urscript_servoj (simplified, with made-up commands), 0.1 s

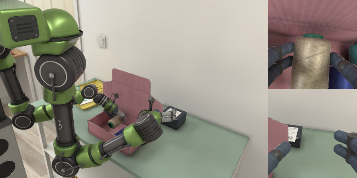R joints 58 -9 137 78 -108 33, 441 -393 1052, 97 -4 -24, 2 -97 24, 64, tips 0 -41 145, 12 40 147, -12 40 147. L joints -39 -1 116 22 -63 119, 471 -101 877, 50 -13 -85, 0 -99 15, 48, tips 0 32 145, 12 -33 147, -12 -33 146. Torso joints 580. Base. Camera -256 -760 1553, 71 55 -45, 62 -78 2
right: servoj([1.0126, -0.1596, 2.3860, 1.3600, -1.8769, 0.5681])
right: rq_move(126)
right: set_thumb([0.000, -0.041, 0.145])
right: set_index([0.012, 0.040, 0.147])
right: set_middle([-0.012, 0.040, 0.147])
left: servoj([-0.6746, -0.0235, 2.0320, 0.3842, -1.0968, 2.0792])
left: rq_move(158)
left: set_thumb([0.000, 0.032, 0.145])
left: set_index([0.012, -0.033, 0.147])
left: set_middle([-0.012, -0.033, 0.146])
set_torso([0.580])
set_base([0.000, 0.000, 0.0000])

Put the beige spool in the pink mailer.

right: servoj([1.0133, -0.1599, 2.3857, 1.3607, -1.8773, 0.5672])
right: set_thumb([0.000, -0.041, 0.146])
left: servoj([-0.6720, -0.0214, 1.9207, 0.4230, -0.9886, 2.0289])
left: rq_move(188)
left: set_thumb([0.000, 0.020, 0.142])
left: set_index([0.012, -0.022, 0.145])
left: set_middle([-0.012, -0.022, 0.144])
set_base([0.000, 0.000, 0.0003])
